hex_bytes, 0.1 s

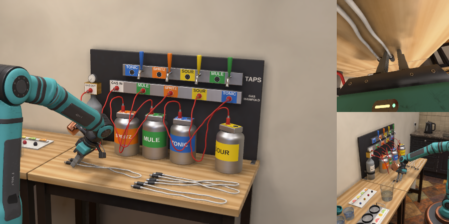R -386 696 1825, -54 82 20, -34 0 -94, 24. Camera 1493, 1 24 97, 100 -3 0

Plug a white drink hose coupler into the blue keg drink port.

8007E380C800800800C92
